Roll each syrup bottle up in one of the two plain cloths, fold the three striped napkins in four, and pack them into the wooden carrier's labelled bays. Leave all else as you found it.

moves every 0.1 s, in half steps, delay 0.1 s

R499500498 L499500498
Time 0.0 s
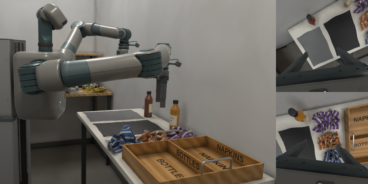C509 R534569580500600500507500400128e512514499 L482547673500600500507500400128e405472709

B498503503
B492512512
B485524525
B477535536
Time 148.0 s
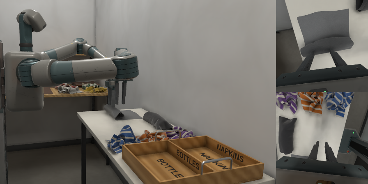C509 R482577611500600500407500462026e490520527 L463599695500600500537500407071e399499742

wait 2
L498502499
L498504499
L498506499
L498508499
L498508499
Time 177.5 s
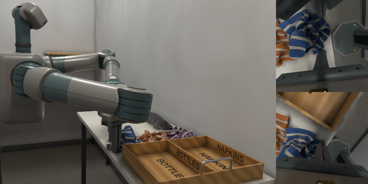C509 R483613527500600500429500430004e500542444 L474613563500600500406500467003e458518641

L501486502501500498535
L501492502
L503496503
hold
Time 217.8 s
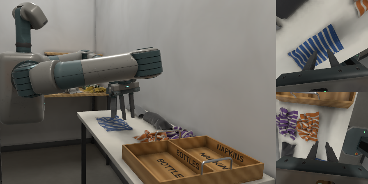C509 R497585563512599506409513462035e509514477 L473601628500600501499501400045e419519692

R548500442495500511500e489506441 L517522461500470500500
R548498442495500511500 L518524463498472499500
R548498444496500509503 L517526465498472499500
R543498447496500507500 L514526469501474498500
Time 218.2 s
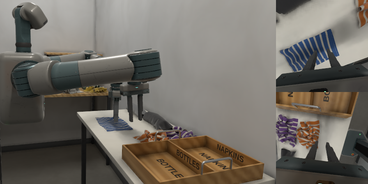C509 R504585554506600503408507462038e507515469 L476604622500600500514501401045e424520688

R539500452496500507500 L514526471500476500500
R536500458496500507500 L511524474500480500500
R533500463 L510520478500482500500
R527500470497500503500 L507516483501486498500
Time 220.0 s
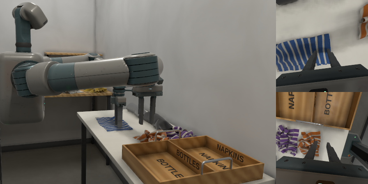C509 R515585543500600500408500461041e505517459 L480610616500600501533501406045e432524683

R498502499
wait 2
L498504499500498500500
L498508499
L496512499
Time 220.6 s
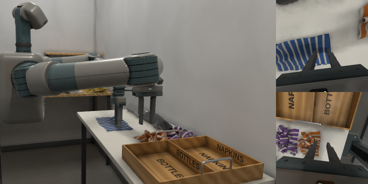C509 R515585543500600500408500461041e505518459 L479610616500600501534501406045e431524683

L496514499498500501500
L496514499
L496512501
hold
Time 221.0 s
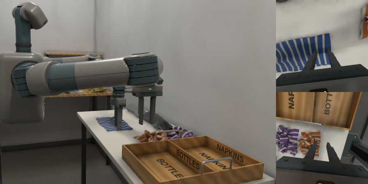C509 R515585543500600500408500461041e505518459 L479613616499600500534500406045e431526683

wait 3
L498504499
hold
L498506499
L498508499
hold
L498508499500500500496
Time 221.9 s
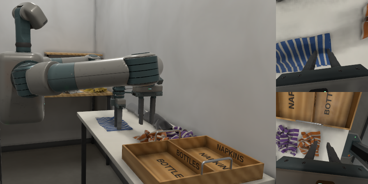C509 R515585543500600500408500461041e505517459 L479613616500600500534500406045e431526683

L498506501
L497506503500500500495
L497508505
L497508505502500501495
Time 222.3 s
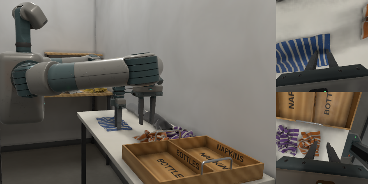C509 R515585543500600500408500461041e505518459 L479613616500600499534499406036e431526684

L497508505
L495506505502500501496
L494508507
L494508507500500500495
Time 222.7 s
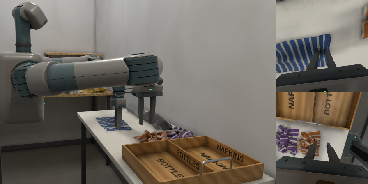C509 R515585543500600500408500461041e505518459 L479613616500600500534500406027e431526684

L496508507
L496508507
hold
hold
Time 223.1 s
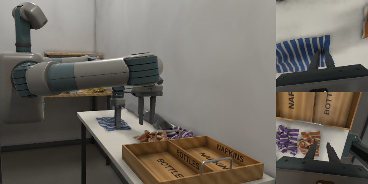C509 R515585543500600500408500461041e505518459 L479613617500600499534499406022e430526684

hold
L497508503502500501497
L497508505
L497508505502500501496
L496508507
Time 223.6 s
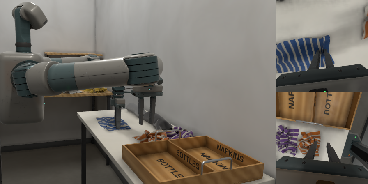C509 R515585543500600500408500461041e505518459 L478613617500600500534499406016e430526685

L496508507500500500497
L496508507
L496508507500500500493
L494508509502498501494
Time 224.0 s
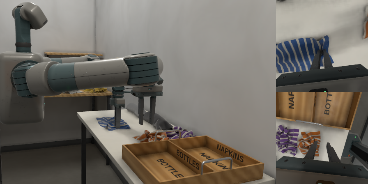C509 R515585543500600500408500461041e505518459 L478613618500600499534499406004e429526685

L493508511502498501495
hold
L496510507
hold
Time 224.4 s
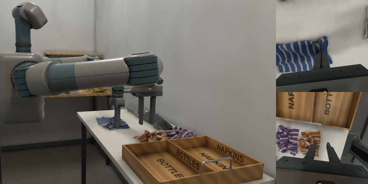C509 R515585543500600500408500461041e505518459 L478613619500600499534499406002e428526686

hold
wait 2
L497498505500500500500
L496486507498502499500
L496474509496502499500
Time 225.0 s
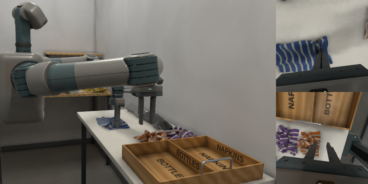C509 R515585543500600500408500461041e505518459 L478613620500600499534499406002e428526686

L494466509494502498500
L493464511492500498500
L494466513492500498500
L494466515490500497500
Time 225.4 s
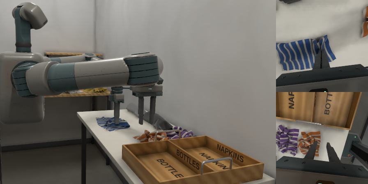C509 R515585543500600500408500461041e505517459 L477607622501600495533495406002e423524690

L493466517488500497500
L491468518486500496500
L492470516486500496500
L494476515489500495500
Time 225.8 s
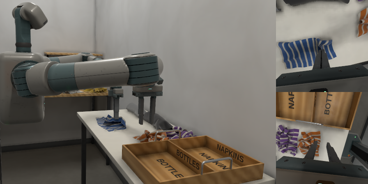C509 R515585543500600500408500461041e505518459 L476601625503599488533488406002e416523694

L495480511491500496500
L496488507
L497494503496500499500
L498500501
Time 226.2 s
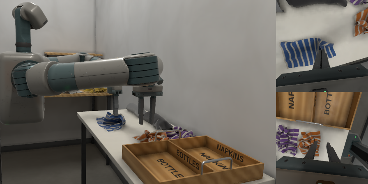C509 R515585543500600500408500461041e505518459 L475598626505599484533483407002e412523697

hold
hold
hold
L500508494504500501500
L499516487506500502500
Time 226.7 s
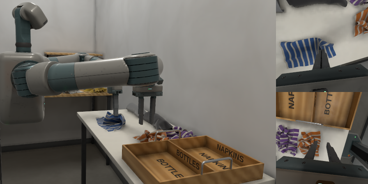C509 R515585543500600500408500461041e505518459 L475598626505599484533483407002e412523697

L501524482510500503500
L501530480512500503500e540496473
L502532478512500503500
L503534480512500503500
